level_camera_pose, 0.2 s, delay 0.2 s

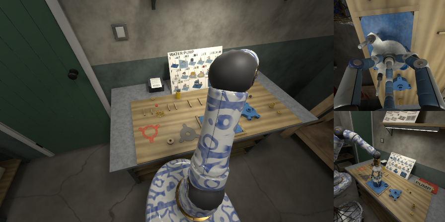R 331 574 465, 0 100 1, 35 -1 94, 33, tips 0 -25 147, 21 13 147, -21 12 146. Base. Camera 704, 0 77 64, 100 0 0
R583643366500600501535499594033t500500500i500500500m500500500 B500500500

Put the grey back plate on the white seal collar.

R583639366500600501535499594034
